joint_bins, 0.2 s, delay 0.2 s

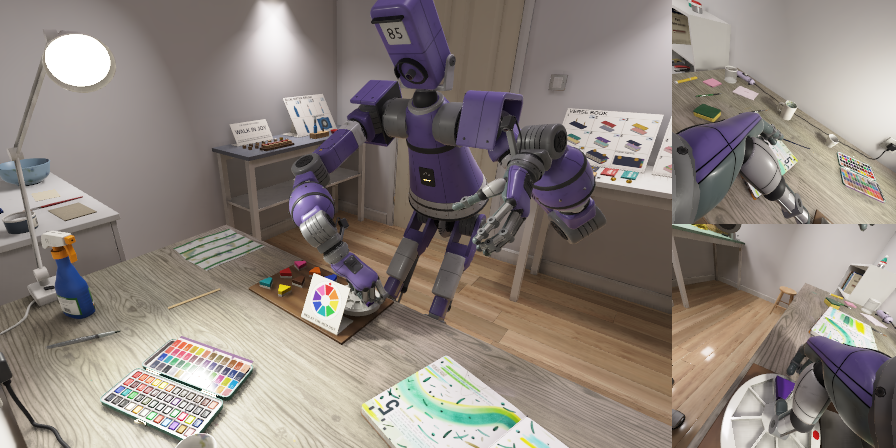R joints 91 10 -81 64 100 -62 -43, 479 97 781, -25 0 -97, 1 100 0, 25, tips 16 19 107, 16 74 108, 6 43 66, -10 42 59. L joints 35 51 25 131 57 -87 87, 483 325 1057, 47 -62 -62, -69 -70 18, 96, tips 15 12 123, 21 -106 124, 4 -106 125, -13 -107 122. Torso joints 398. Base. Camera 1134 571 1342, -69 -61 -40, -66 75 -1

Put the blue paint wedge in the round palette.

128 147 123 160 103 147 174 66 128 128 128 128 128 128 128 128 129 128 128 129 128 128 128 128 128 128 128 255 128 128 128 128 128 128 128 128 128 128 128 128 128 128 128 128
